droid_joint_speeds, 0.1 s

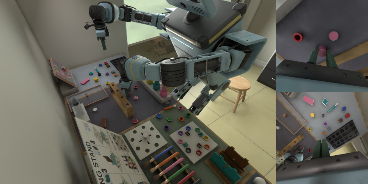R joints 131 48 -82 90 97 -105 63, 549 -298 235, 0 1 -100, -34 -94 -1, 4. L joints 125 1 -110 79 -82 71 36, 506 -45 20, -1 0 -100, 64 77 -1, 26. Torso joints 345. Base. Camera 728 602 666, -30 -67 -68, -90 43 -3

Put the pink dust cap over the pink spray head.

[0.00, 0.00, 0.00, 0.00, 0.00, 0.00, 0.00, 0.94, 0.26, 0.30, 0.08, 0.65, 0.04, 0.07, 0.31, 0.83, 0.000, 0.000, 0.000, 0.00]
